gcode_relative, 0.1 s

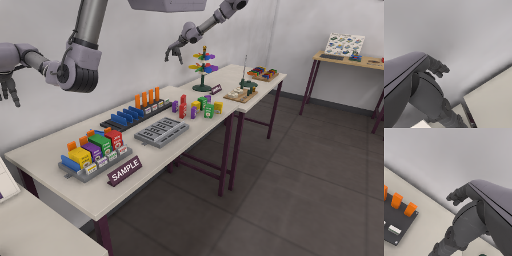R 346 -510 284, 0 0 -100, 100 0 0, 96, tips 15 -12 123, 26 105 124, 5 106 125, -11 39 67, -27 37 61. L 487 386 263, 0 0 -100, -100 0 0, 96, tips 15 12 123, 26 -105 124, 5 -106 125, -16 -106 122, -40 -102 103. Base. Camera -592 772 660, 46 -75 -47, -84 -54 4

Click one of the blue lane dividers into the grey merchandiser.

T1 G91 G1 X8.2 Y9.1 Z3.9 A0.0 B0.0 C0.3 S88.6
T1 M100 (thumb) 0.0 3.8 0.1
T1 M100 (index) -0.5 -3.7 0.1
T1 M100 (middle) 0.0 -3.4 0.0
